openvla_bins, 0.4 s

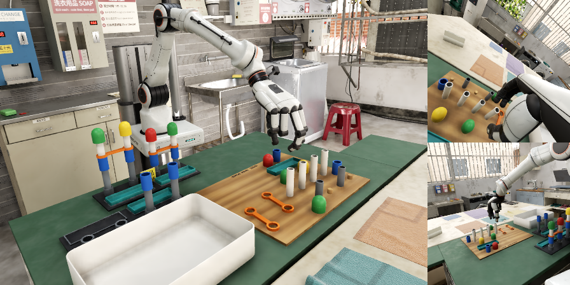R 218 -2 944, 8 95 30, 57 20 -80, 55, tips 21 29 176, 34 104 178, 9 104 178, -14 57 94, -31 55 84. Base. Camera 1317, -6 -94 -34

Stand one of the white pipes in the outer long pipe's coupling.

192 131 151 127 127 126 102 128 128 128 128 128 128 128 128 128 128 128 128 128 128 128 128 128 128
